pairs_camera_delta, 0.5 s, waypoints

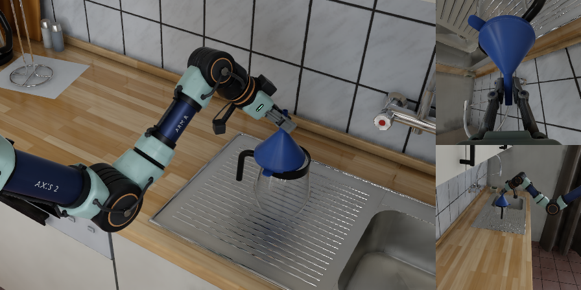R 145 -49 1139, 68 42 61, -31 -59 75, 16. Base. Camera 886, 3 -79 -61

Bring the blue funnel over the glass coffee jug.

position x=+0 y=+0 z=+0 rotation rx=+0.1 ry=-0.1 rz=+0.1 grip=+20
